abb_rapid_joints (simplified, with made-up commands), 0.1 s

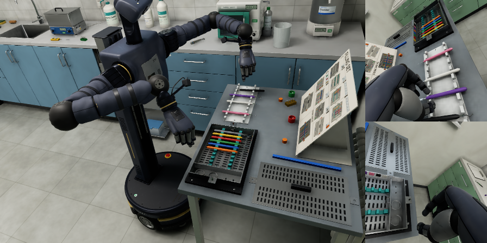R joints 128 69 -115 124 70 -83 77, 489 -320 1051, 1 -1 -100, 92 -39 1, 6, tips 15 32 124, 15 61 125, 7 44 74, -10 40 66, -22 39 59. L joints 94 72 -88 111 108 -62 -27, 474 257 991, -1 3 -100, -45 89 3, 6, tips 15 -32 124, 15 -62 125, 7 -43 74, -10 -41 66, -22 -39 59. Torso joints 654. Base. Camera 913 -904 1707, -47 63 -61, 85 51 -13
T_ROB_R: MoveAbsJ [127.5,69.0,-114.7,124.4,69.9,-82.9,77.5], v10, fine, tool0;
T_ROB_R: g_MoveTo 6.0;
T_ROB_R: Set_thumb [14.9,31.7,124.4];
T_ROB_R: Set_index [15.5,61.5,125.1];
T_ROB_R: Set_middle [6.6,43.9,74.0];
T_ROB_R: Set_ring [-10.1,40.4,65.6];
T_ROB_R: Set_little [-21.6,39.3,59.3];
T_ROB_L: MoveAbsJ [94.0,71.9,-88.4,111.4,108.1,-62.4,-27.2], v10, fine, tool0;
T_ROB_L: g_MoveTo 6.1;
T_ROB_L: Set_thumb [15.3,-31.6,124.3];
T_ROB_L: Set_index [15.4,-61.8,125.4];
T_ROB_L: Set_middle [6.5,-43.5,74.0];
T_ROB_L: Set_ring [-9.9,-40.7,66.2];
T_ROB_L: Set_little [-21.6,-38.5,59.1];
Set_torso [653.6];
Set_base [0.0,0.0,0.0];

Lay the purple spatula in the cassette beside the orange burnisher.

T_ROB_R: MoveAbsJ [129.4,76.9,-113.0,123.4,73.5,-79.2,60.6], v400, fine, tool0;
T_ROB_R: g_MoveTo 5.8;
T_ROB_R: Set_thumb [14.9,32.0,124.3];
T_ROB_R: Set_index [15.4,61.5,125.0];
T_ROB_R: Set_middle [6.6,43.9,74.2];
T_ROB_R: Set_ring [-10.2,40.4,65.8];
T_ROB_R: Set_little [-20.9,39.3,58.9];
T_ROB_L: MoveAbsJ [91.1,68.7,-88.2,108.7,111.3,-63.0,-36.8], v150, fine, tool0;
T_ROB_L: g_MoveTo 6.2;
T_ROB_L: Set_thumb [15.2,-31.1,124.1];
T_ROB_L: Set_index [15.3,-61.7,125.4];
T_ROB_L: Set_middle [6.5,-43.6,73.4];
T_ROB_L: Set_ring [-9.9,-40.7,66.3];
T_ROB_L: Set_little [-21.3,-38.5,59.2];
